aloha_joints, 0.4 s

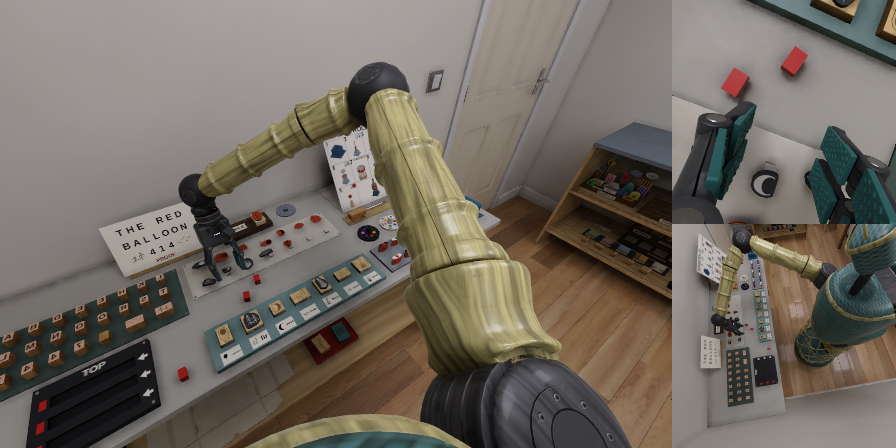R joints 111 33 48 95 123 70 -135, 732 -172 61, -28 3 -96, 3 100 3, 57. Torso joints 629. Base. Head -40 40. Camera 116 -55 683, 59 -49 -65, -64 -77 0
[1.946, 0.568, 0.831, 1.650, 2.143, 1.214, -2.354, 0.51, 0.629, 0.000, 0.000, 0.000, -0.696, 0.701]

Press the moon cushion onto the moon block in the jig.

[1.878, 0.516, 0.872, 1.453, 2.212, 1.335, -2.490, 0.51, 0.630, 0.000, 0.000, 0.000, -0.696, 0.701]
